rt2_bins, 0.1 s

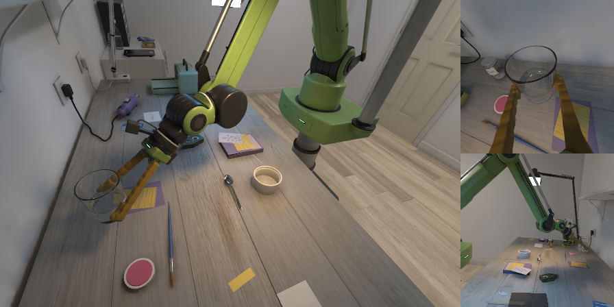R 874 350 107, 74 30 -60, 38 -93 1, 75. Camera 751 698 490, -31 -72 -62, -94 33 8

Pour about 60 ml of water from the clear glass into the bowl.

0 109 125 130 127 131 129 80
